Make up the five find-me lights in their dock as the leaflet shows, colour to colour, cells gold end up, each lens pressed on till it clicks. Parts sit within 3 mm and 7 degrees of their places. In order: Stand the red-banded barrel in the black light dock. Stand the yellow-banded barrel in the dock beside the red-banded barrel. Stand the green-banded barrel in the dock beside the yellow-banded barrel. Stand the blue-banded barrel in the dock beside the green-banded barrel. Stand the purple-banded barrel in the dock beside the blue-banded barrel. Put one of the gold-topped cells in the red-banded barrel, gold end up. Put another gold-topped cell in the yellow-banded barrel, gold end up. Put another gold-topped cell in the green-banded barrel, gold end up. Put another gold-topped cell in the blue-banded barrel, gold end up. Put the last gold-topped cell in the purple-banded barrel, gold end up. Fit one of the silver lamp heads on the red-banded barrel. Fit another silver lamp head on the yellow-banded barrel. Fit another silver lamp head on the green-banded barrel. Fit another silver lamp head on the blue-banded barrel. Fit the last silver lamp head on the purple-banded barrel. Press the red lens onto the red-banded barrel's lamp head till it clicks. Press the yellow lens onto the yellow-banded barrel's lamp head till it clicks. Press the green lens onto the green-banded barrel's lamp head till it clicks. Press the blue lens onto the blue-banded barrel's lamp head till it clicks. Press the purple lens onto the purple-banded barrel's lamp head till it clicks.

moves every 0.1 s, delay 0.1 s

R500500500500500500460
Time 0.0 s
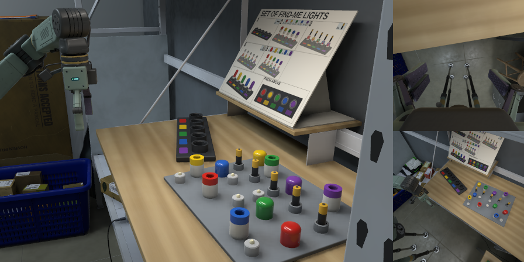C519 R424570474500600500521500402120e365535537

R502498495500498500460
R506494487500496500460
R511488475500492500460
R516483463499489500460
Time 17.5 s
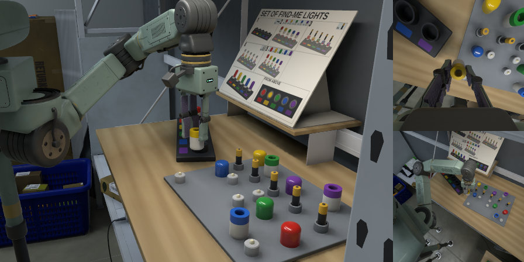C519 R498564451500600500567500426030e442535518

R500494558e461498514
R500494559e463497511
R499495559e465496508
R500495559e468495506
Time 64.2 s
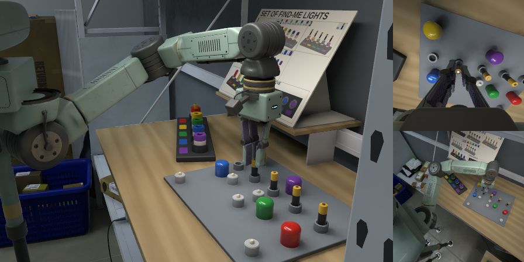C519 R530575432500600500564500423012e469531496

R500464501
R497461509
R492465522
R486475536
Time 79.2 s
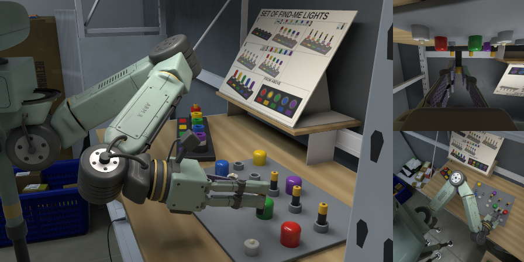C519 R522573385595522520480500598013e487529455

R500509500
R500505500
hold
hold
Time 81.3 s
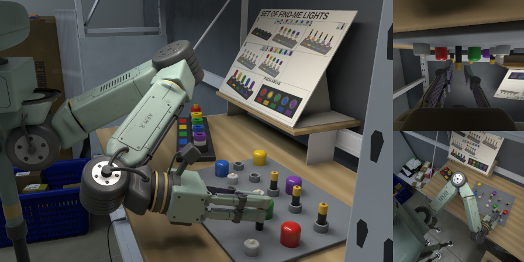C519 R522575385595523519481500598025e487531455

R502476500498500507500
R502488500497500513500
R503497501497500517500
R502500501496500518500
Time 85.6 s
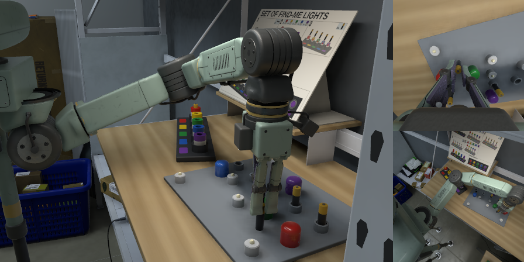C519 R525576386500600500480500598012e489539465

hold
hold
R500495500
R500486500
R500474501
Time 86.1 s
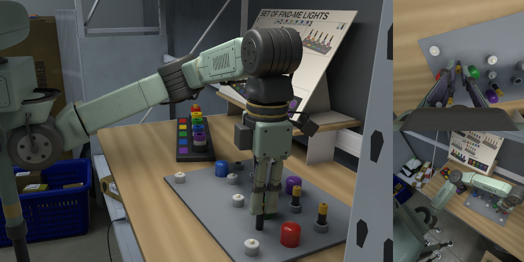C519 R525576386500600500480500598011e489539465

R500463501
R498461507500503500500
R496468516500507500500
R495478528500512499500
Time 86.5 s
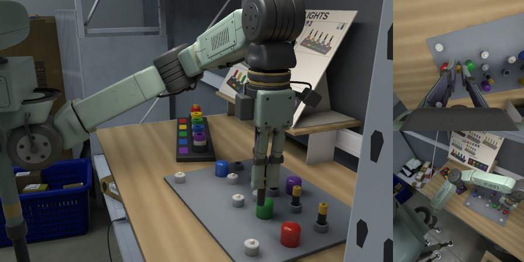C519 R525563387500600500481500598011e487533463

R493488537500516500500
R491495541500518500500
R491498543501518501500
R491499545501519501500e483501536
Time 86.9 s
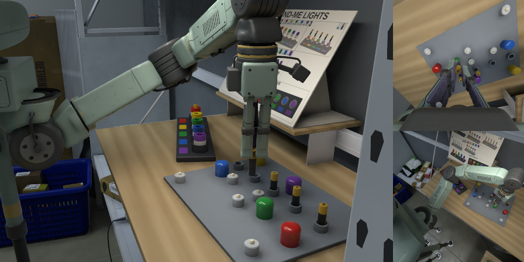C519 R522556400501600499502501600011e483532473

R491498544500519501500e480500536
R490498544500519500500e477498535
R490498543500519500500e475496533
R491498544501519500500e476500532
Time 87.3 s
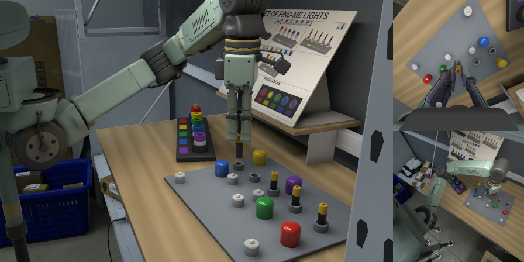C519 R518556420501600499531500595011e473532492

R491498545501519501500e474499530
R491499544500519501500e473500528
R491498545500519500500e469496527
R490498544500519500500e470498525
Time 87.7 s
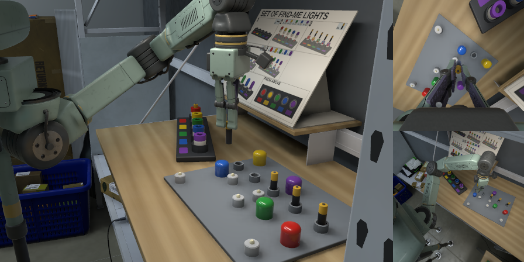C519 R514555439500600499556500583011e461532504

R491498543501519500500e469496522
R491498543501519500500e470498520
R491497544501519500500e468496518
R491498543500519501500e470499516
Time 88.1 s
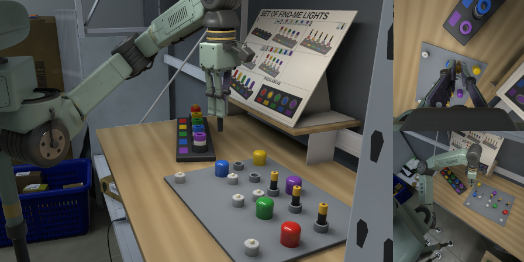C519 R510554457501600500576499565011e449531513

R491498544500519501500e468497514
R491499544500519500500e470499513
R491498543501518500500e470497511
R491498543501519500500e474500510
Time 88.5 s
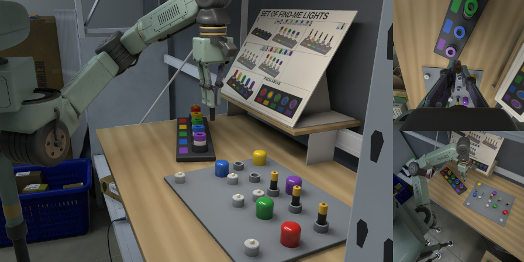C519 R507553475500600499590500543011e436531519

R491498544501519500500e477503509
R491498544500519500500e476501507
R490498544500519500500e476499506
R490498544500519500500e476495503
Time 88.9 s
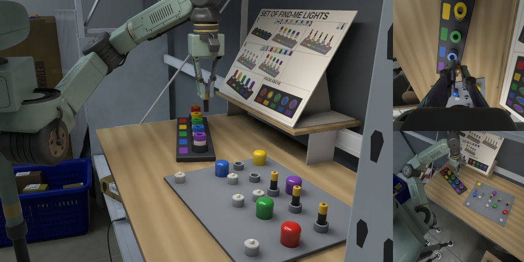C519 R504553490500600500598500520011e428532521

R491499543501519500500e481498503
R491499543501519500500e484500503
R491499540501518500500e485498502
R493505533501515500500e487501502
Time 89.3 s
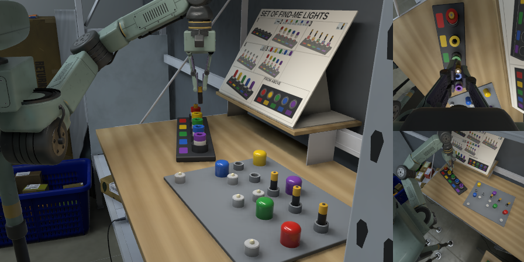C519 R500552508500600500600500493011e420531523

R495513523501510500500
R498517514500506500500
R499513506
R500509501
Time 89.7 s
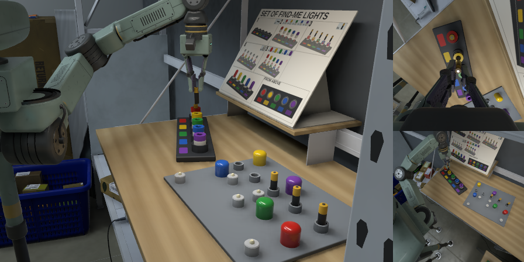C519 R498557519500600500597500477011e416534525

R500506499
hold
R500501500
hold
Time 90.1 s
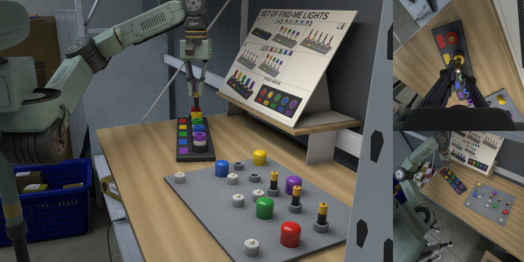C519 R497559519500600500597500477011e415535526

hold
R500506500
R500512500
R500514500e495501501
R500513499e494496499
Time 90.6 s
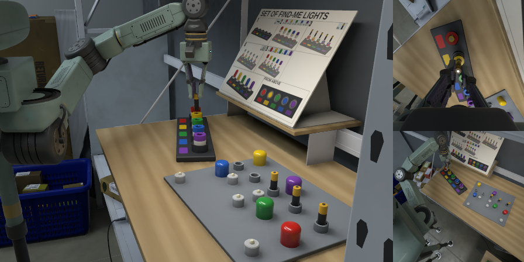C519 R498562519500600500597500477011e414536526

R500514499e492496499
R500516500e493499500
R500518501e495504502
R500516500
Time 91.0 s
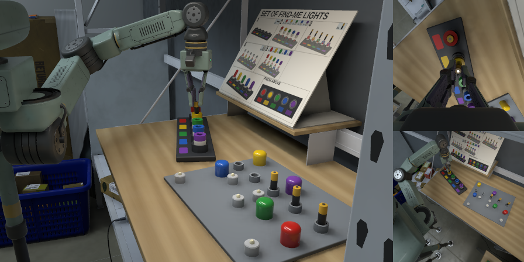C519 R498568519500600500597500477011e412536526

R499512500
R500508500
hold
hold
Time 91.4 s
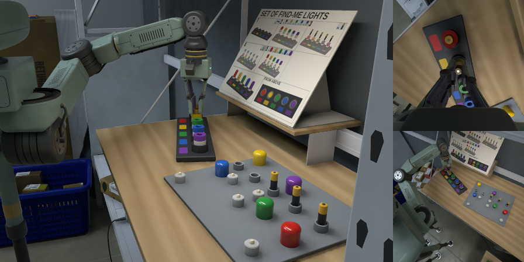C519 R497573519500600500597500477011e411537527

R500501500500500500514
hold
hold
hold
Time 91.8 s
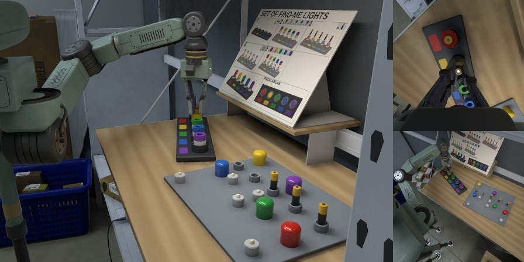C519 R498573519500600500597500477019e411537527

hold
hold
R500500500
R500493499
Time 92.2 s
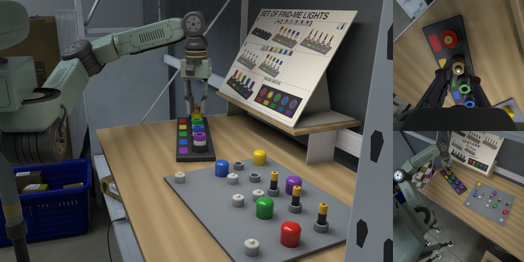C519 R498573519500600500597500477025e411537527

R502484496
R506477483500501500500
R512478470500503500500
R517486456500504500500
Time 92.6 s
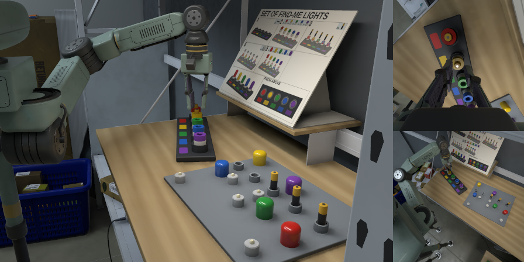C519 R499566515500600500597500476026e415533525

R520495450500504500500
R520499447500505500500
R520500447500505500500
R520500447500504500500
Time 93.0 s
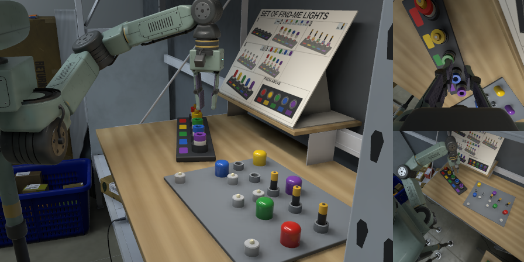C519 R507564495500600500595500470026e427530521

R521500447500504500500e533490484
R521500447499505500500e534490482
R521499447499505500500e536494481
R521500448499504499500e542506483
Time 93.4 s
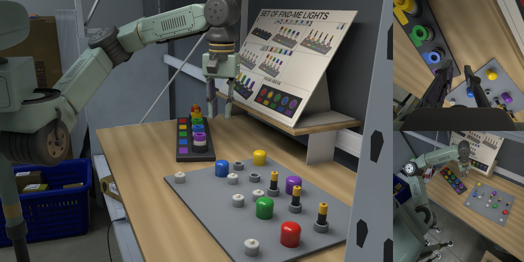C519 R515564473500600500593501464026e441526514

R521500447500504499500e543507480
R520500446500505500500
R520500447500505500500
R520500446499505499500
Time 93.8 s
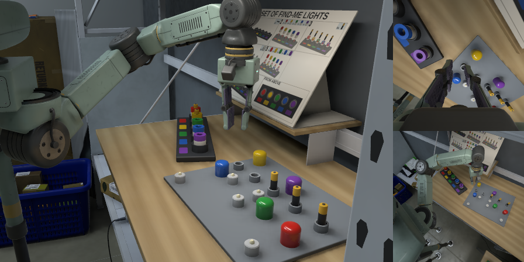C519 R523564454500600501591501459026e454527507

R521500447499504499500
R521500448500504499500
R520501448500504499500
R518506454500504499500
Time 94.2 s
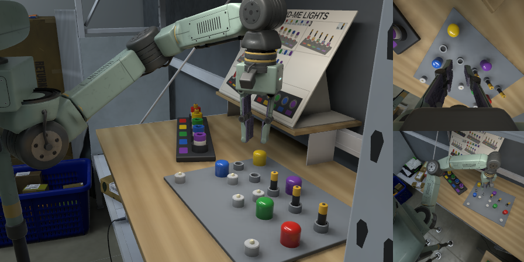C519 R532564429500600501588501453026e472526488

R514510464499504500500
R509515478
R504517491
R501513499500500499500
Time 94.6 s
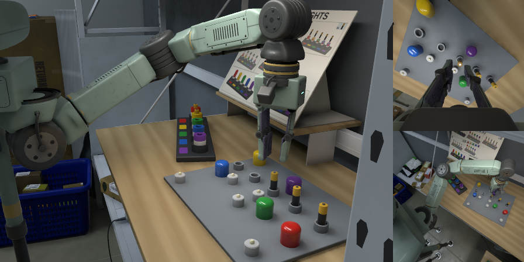C519 R537568416499600500586501449026e478529481

R500508500
hold
hold
hold
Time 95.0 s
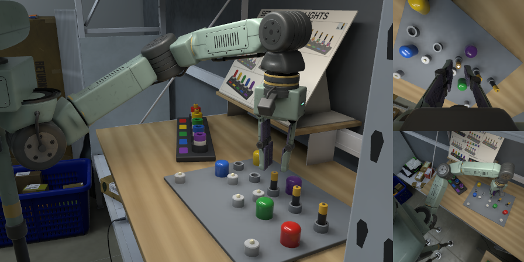C519 R537571416500600500586500449026e478530481

hold
R500506500
R500512501
R500514501
R500511500
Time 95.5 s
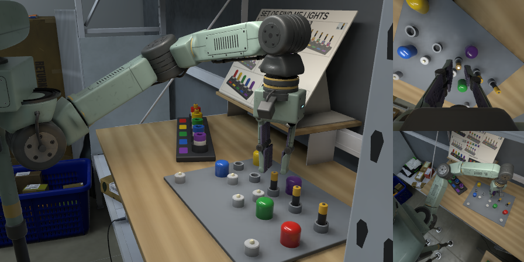C519 R537573416500600500586500449026e478531482

R500506500
R500502500
hold
hold
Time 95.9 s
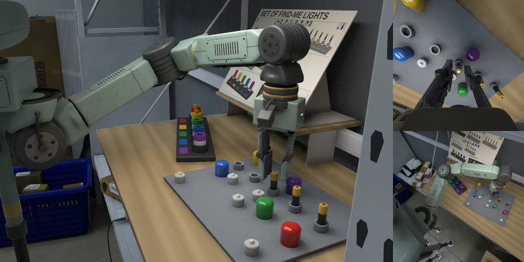C519 R537576416500600500586500449026e479532483

R500500500500500500482
hold
R500500500
hold
hold
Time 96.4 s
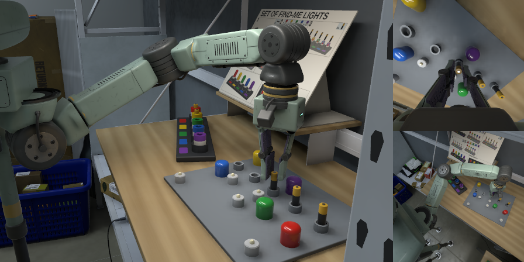C519 R537576416500600500586500449013e479532483

hold
hold
hold
R500495500
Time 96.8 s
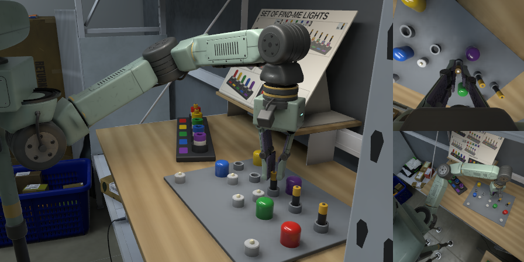C519 R537576416500600500586500449012e479532483

R500486500
R500474500
R499463501
R496461510
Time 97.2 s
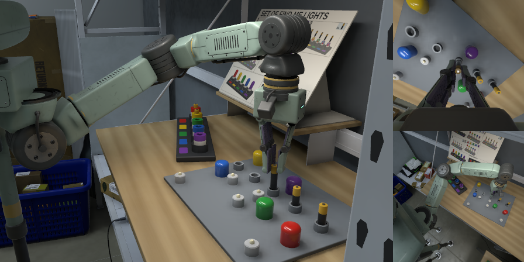C519 R537569416500600500586500449012e478528481

R490465523
R484476537
R479487547e471493535
R477495551e468497538
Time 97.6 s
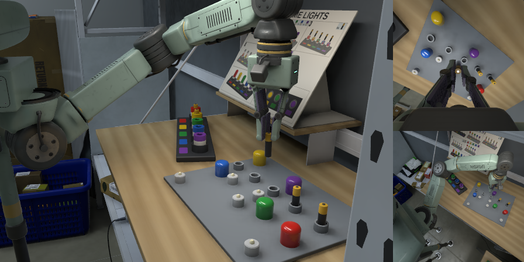C519 R532556427501600500586499449012e469524489

R477497552
R476497553
R476497553
R476497552
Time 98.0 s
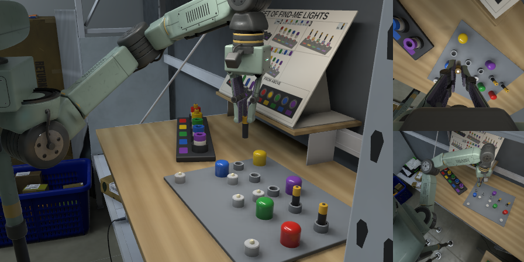C519 R524555446501600500586499449012e459524501

R477497552
R477497553
R476498554
R476497554e464508521
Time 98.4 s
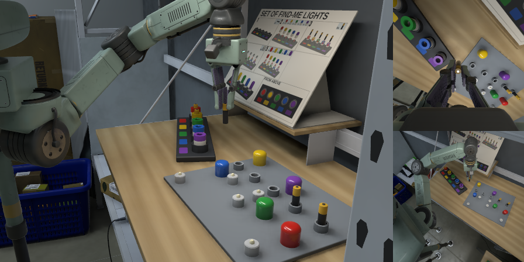C519 R513553470501600500586500449012e441529516

R477497552e465507517
R477497553e465506514
R477498552e461498509
R480503543e466498507
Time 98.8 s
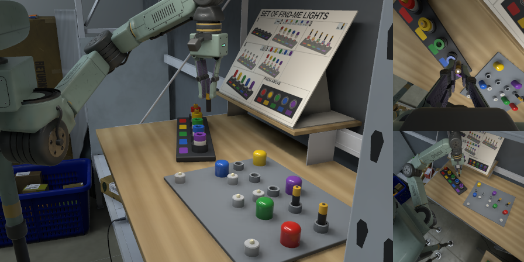C519 R503552492500600500586500449012e426531522

R486512530e476504507
R492517518
R497515508
R500508502
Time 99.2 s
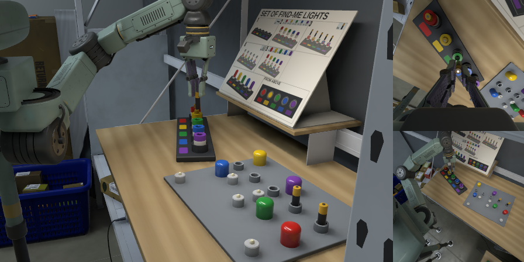C519 R498557503500600500586500449012e419533524

R500505500
R500504500
R500502500
hold
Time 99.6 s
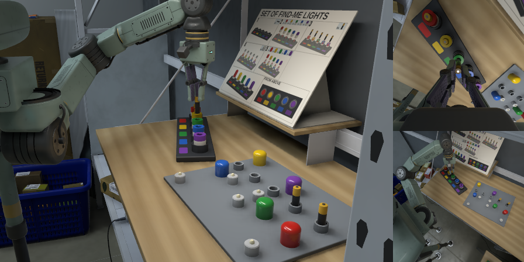C519 R498559503500600500586500449012e418534525

hold
R500506500
R499512500
R499514501
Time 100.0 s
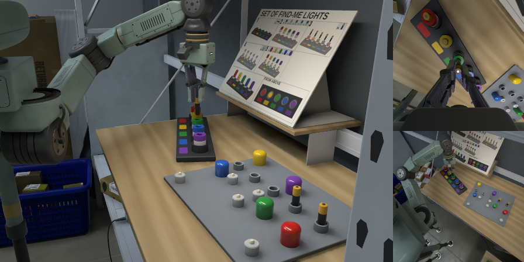C519 R498561503500600500586500449012e418534525

R500513500
R500515500
R500517500
R500517500
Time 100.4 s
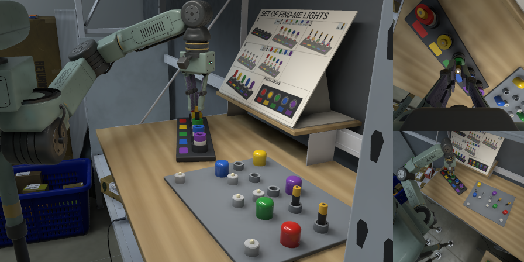C519 R498567503500600500586500449012e417538527

R500516500e495499500
R500512500e492493498
R500508500e492491497
hold
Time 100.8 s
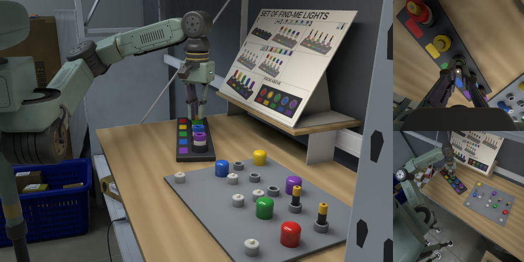C519 R498573503500600500586500449012e415537526

hold
R500501500
hold
R500501500500500500514
hold
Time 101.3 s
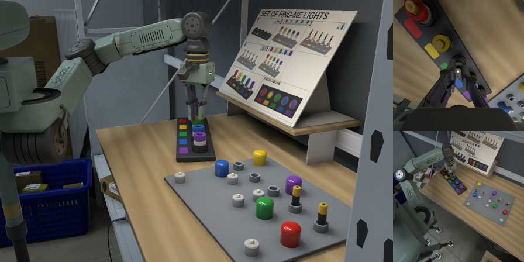C519 R498573503500600500586500449012e415537526

hold
hold
R500500500
R500493499
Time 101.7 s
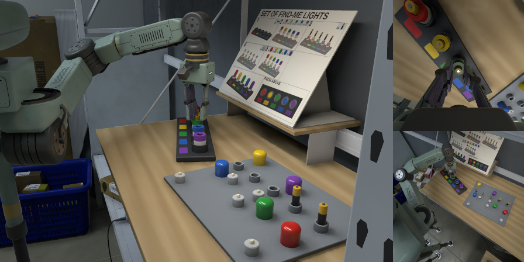C519 R498573503500600500586500449025e415537526

R502484496
R507477484
R514477469500501500500
R520486456500502500500
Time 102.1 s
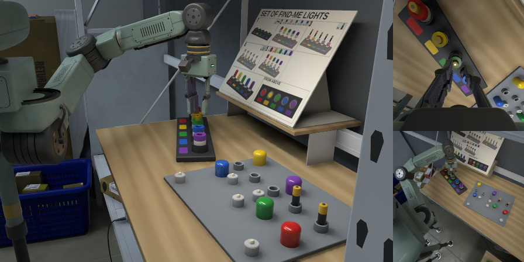C519 R501565497500600500586500449026e419532524

R523495450500503500500
R523500449e535487485
R524500448500502500500e536487482
R524499447500502500500e542497483
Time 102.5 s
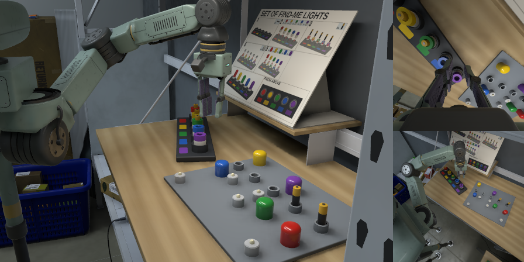C519 R510564476500600501584501446026e434526517

R524500447499503499500e546506483
R524500448e543504480
R523500448499502500500e540497474
R523500448500502500500
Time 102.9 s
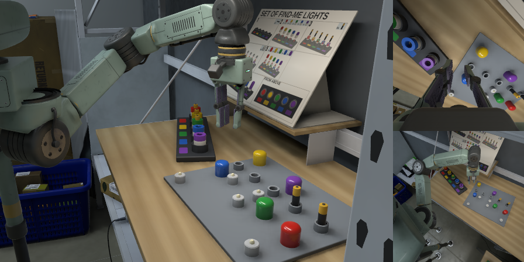C519 R520564454500600500582500443026e452527508

R524500448500503499500
R524500449e541508467
R523499448500502499500e541511464
R524501447499502500500e537506460
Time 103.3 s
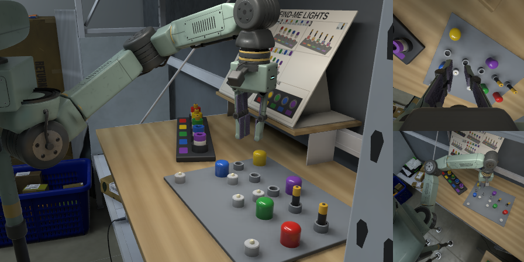C519 R529563436500600500581500441026e464527498

R524500447500503499500e531500456
R524500448500502499500e528500454
R523501448500502499500e525501452
R521505455499502499500
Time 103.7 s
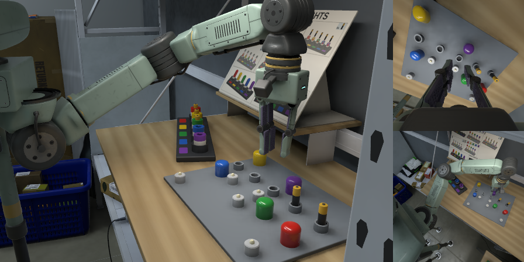C519 R539564411499600501579501438026e481529474

R517510464499502499500
R511516478
R506518490
R502514498500500499500
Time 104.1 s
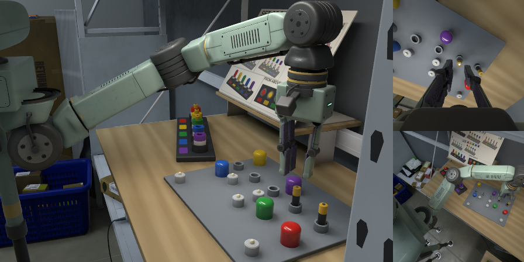C519 R544569401499600500577500437026e486532465

R500507500
R500502501
hold
hold
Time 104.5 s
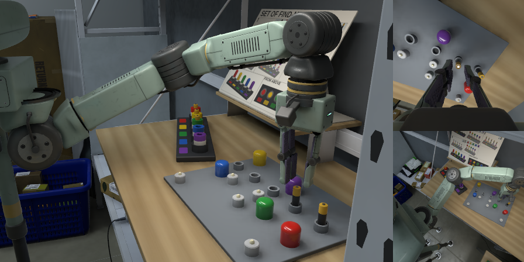C519 R544571401500600500577500437026e486532466

hold
R500506501
R500512501
R500514501
R500511500
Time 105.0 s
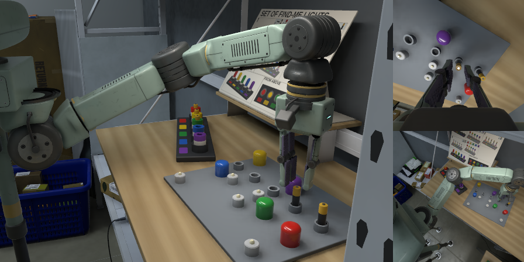C519 R544574401500600500577500437026e486534467

hold
R500502500
hold
hold
R500500500500500500482
